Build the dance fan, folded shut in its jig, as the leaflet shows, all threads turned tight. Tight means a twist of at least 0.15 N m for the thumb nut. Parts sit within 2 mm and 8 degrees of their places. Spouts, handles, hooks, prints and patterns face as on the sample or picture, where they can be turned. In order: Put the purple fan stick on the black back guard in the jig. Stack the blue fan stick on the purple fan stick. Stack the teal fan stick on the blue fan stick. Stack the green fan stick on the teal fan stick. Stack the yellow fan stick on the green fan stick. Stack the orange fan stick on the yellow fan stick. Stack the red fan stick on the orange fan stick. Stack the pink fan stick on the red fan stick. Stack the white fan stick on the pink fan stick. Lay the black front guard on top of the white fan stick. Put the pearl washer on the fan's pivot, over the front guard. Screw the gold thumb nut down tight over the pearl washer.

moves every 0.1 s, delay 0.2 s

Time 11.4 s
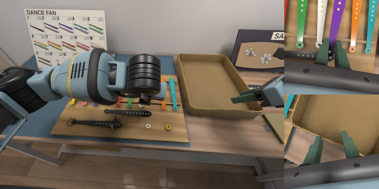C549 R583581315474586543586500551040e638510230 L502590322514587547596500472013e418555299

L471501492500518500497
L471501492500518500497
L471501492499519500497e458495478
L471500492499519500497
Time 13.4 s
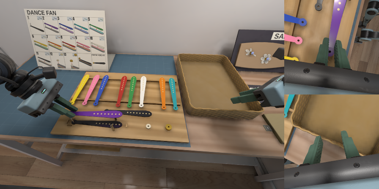C549 R583581315474586543586500551040e638510230 L441593305549587497494499400013e361549251

L500500500500500501497
L501500500500500500497
L500500500500500500497
L500501500500500500497
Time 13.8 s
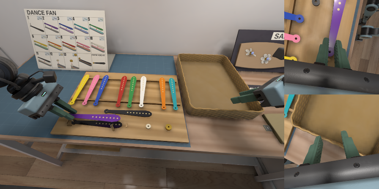C549 R583581315474586543586500551040e638510230 L440594304548588496493499400013e361550251

L500502499500500500497
L500503498500500500497
L500503498500500500497
L500504499500500500497
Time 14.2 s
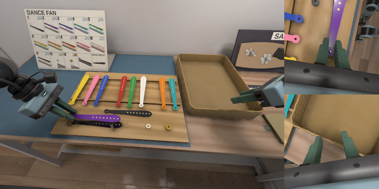C549 R583581315474586543586500551040e638510230 L440595304548588496493499400013e360550250

L500504500500500500497
L500503500500500500497
L500501500500500500497
L500500500500500500497e499497499
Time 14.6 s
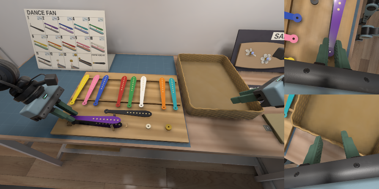C549 R583581315474586543586500551040e638510230 L440597304548588496493499400013e360550250

L500500500500500500497e499497499
L500500500500500500497e499499499
L500500500500500500497e499500499
L500500500500500500497e499499499
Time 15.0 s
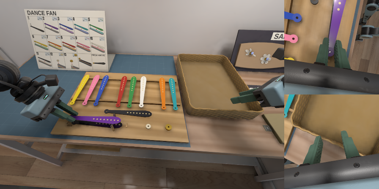C549 R583581315474586543586500551040e638510230 L440597304548588496493499400013e360549250

L500500500500500500497
L500500500500500500497
L500500500500500500497
L500502500500500500497
L500505500500500500497
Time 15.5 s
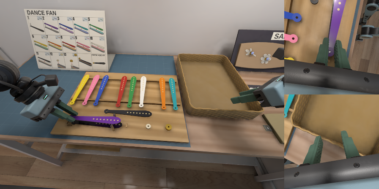C549 R583581315474586543586500551040e638510230 L440597304548588496493499400013e360549250

L500507500500500500497
L500506500500500500497
L500503500500500500497
L500501500500500500497
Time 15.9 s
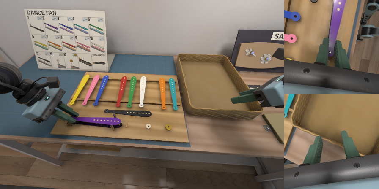C549 R583581315474586543586500551040e638510230 L440599304548588496493499400013e360550250

L500501500500500500497
L500500500500500500497
L500500500500500500497
L500505500500500500497
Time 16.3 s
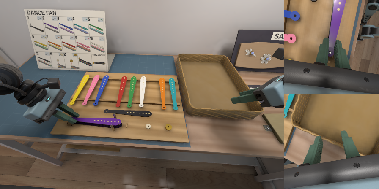C549 R583581315474586543586500551040e638510230 L440600304548588496493499400013e360550250

L500511500500500500497
L500511500500500500497
L500509500500500500497
L500505500500500500497
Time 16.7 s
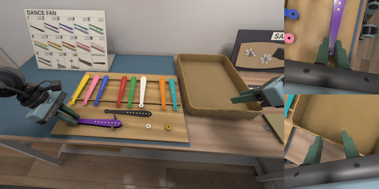C549 R583581315474586543586500551040e638510230 L440603303548588496493499400013e360551250

L500502500500500500497
L500501500500500500497
L500501500500500500497
L500501500500500500511
hold
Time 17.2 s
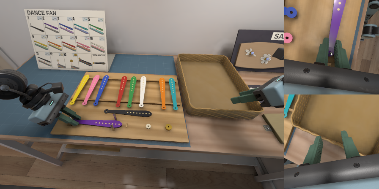C549 R583581315474586543586500551040e638510230 L440604304548588496493499400013e360551250

hold
hold
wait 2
L500488500
L500476500500499500500
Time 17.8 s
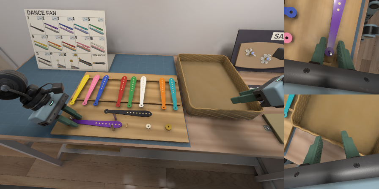C549 R583581315474586543586500551040e638510230 L440604303548588496493499400024e361551250

L502472502500495500500
L504473506500490500500
L505483509500486500500
L506495510500483500500
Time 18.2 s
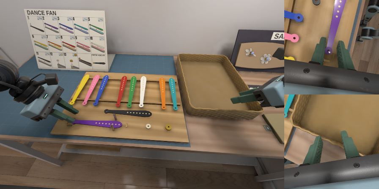C549 R583581315474586543586500551040e638510230 L441592305548588501504500400024e360549250

L506500511500481500500
L505500511500481500500
L505500511500482500500
L506500511499482500500
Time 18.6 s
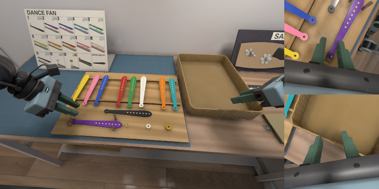C549 R583581315474586543586500551040e638510230 L444592310546588513528500404024e361549251

L506500511499482500500e503498508
L505501511500481500500
L505500511500481500500
L505500510500481500500
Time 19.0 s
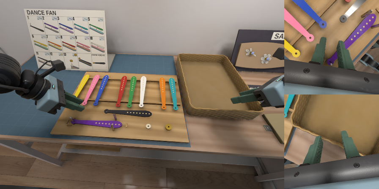C549 R583581315474586543586500551040e638510230 L446592314541588525554499416024e362548254

L504500510500482501500
L505500511500482501500
L505500510500481500500
L504500510500481500500
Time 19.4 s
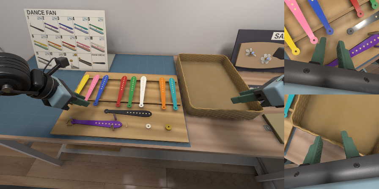C549 R583581315474586543586500551040e638510230 L448592319531588535575500434024e365550260

L504500510499482500500
L504500510500482500500
L504500510500481500500
L504500509500481500500
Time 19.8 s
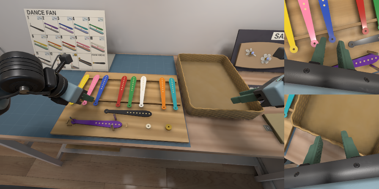C549 R583581315474586543586500551040e638510230 L450592324520588542591499458024e370552267

L504500509500482501500e516499519
L504501509500483501500
L503500507500486500500
L502500504499490500500
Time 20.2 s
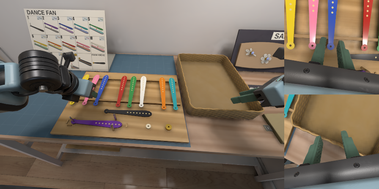C549 R583581315474586543586500551040e638510230 L452592328507588546599500484024e376552275

L501500502500495500500
hold
L500500500
hold
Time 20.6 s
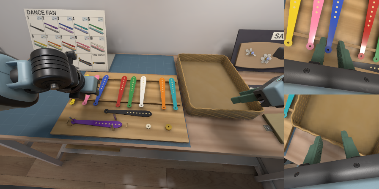C549 R583581315474586543586500551040e638510230 L452592329503589546600500494024e379553277

L500501500
L500508500
L500516499
L500519499
L500520499
L500517500
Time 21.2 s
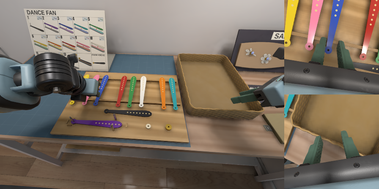C549 R583581315474586543586500551040e638510230 L452596329503589546600500493024e379555276

L500513500
L500506500
L500502500
hold
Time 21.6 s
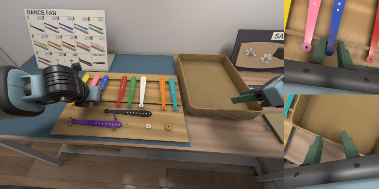C549 R583581315474586543586500551040e638510230 L452603328503589546600500493024e379558276

L500500500500500500496
hold
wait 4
L500500500500500500496
hold
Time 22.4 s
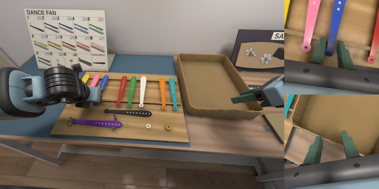C549 R583581315474586543586500551040e638510230 L452603329503589546600500493020e379558276

L500500500500500500496
hold
L500500500500500500497
hold
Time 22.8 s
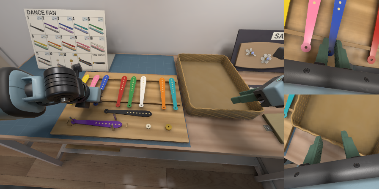C549 R583581315474586543586500551040e638510230 L452603329503589546600500493013e379558276

L500500500500500500497
L500500500500500500497
L500500500500500500497
L500500500500500500497
L500500500500500500497
L500494500500500500497
L500482500500500500497
L499473498500504500497
L498472495500509500497
L497480493500514500497e488486490
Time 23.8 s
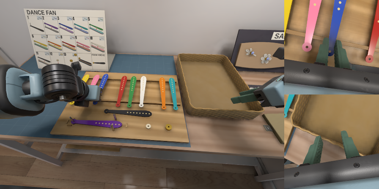C549 R583581315474586543586500551040e638510230 L452598328504589546600500493013e378555276

L496491492500517500497e485489485
L496498491500519500497
L496501490500519500497
L495501490500518500497
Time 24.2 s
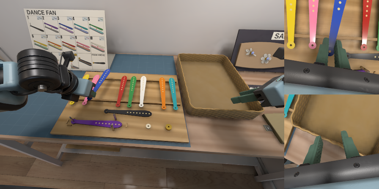C549 R583581315474586543586500551040e638510230 L451591325514589544596500471013e372551270

L495500490500519500497
L496500490500519500497
L496501490500518500497
L496501490500519500497
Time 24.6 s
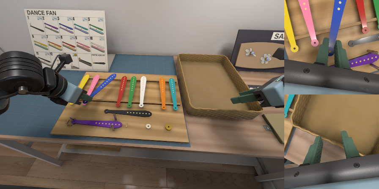C549 R583581315474586543586500551040e638510230 L449591321526589539583500445013e367550262

L495500490500519500497
L495500490500519500497
L495501489500519500497
L495501489500519500497
